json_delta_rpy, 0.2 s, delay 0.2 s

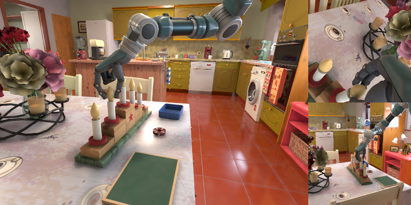R 511 -187 167, -1 1 -100, 99 15 0, 18, tips 15 28 124, 24 61 125, 6 60 125, -10 42 57, -21 41 51. Base. Camera 314 284 297, 12 -95 -30, -99 -13 2

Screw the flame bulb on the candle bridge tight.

{"arm": {"position": {"x": 0.8, "y": 0.3, "z": 0.0}, "rotation": {"roll": 0.1, "pitch": 0.3, "yaw": -3.7}, "grip": 0.03}}
